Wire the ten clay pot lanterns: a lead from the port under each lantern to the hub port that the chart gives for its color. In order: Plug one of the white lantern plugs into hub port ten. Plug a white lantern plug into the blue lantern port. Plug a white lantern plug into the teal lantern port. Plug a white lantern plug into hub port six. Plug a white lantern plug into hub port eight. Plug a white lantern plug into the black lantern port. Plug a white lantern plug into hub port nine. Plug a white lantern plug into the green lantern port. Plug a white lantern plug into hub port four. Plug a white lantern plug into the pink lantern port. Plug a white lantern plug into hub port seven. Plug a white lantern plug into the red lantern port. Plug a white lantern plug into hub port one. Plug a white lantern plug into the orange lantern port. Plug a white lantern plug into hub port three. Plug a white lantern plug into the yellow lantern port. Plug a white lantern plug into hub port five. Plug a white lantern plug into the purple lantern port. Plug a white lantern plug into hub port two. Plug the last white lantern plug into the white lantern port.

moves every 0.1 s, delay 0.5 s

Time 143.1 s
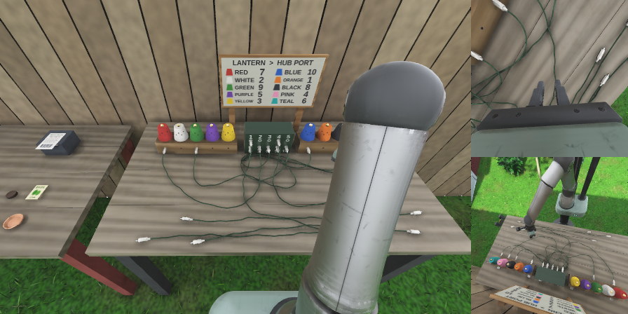C545 R611648364520597514556501417022e553532306 E500546

R531522482500514499500
R518522490500512499500
R507517496500508499500
R502508499
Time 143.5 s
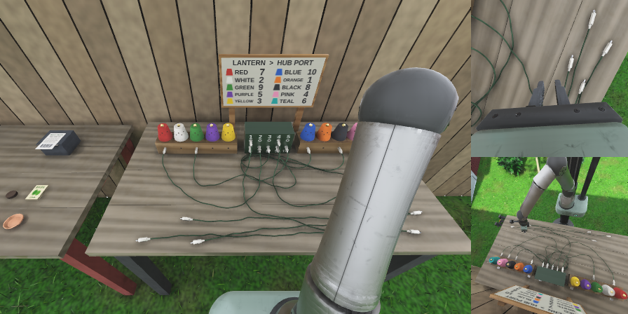C545 R631654353523597509535501406022e561537309 E500546

hold
R500500500500500500500
R499500500
hold
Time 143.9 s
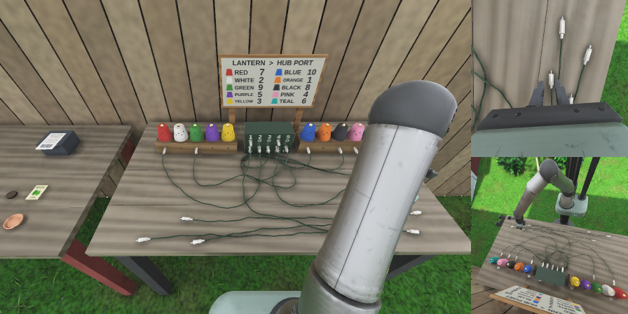C545 R640662347525597505519500402022e567543315 E500546

hold
hold
R499500499
hold
hold
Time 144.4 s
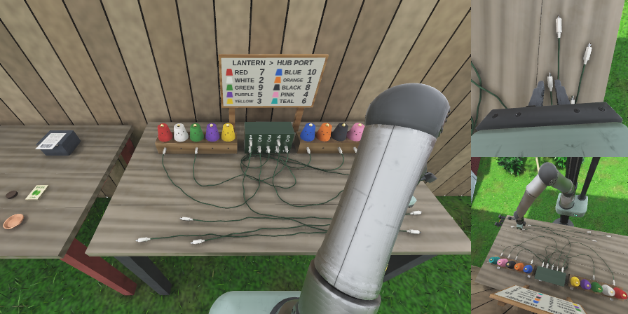C545 R640663347526597505517500402022e567543315 E500546

hold
R501509500500501500500
R501517501500502501500
R501519501500502501500
R500515500500501500500
R499509500
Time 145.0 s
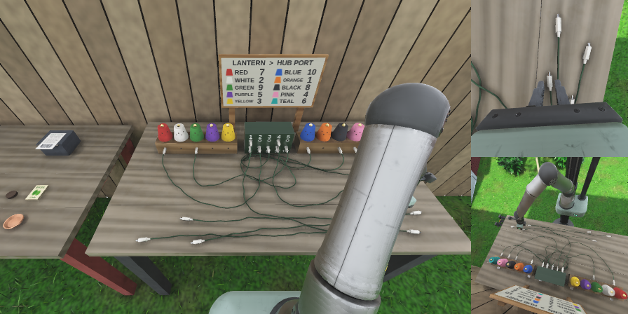C545 R640663347526596505517500402022e567543315 E500546

R500503500
hold
R500500500500500500478
hold
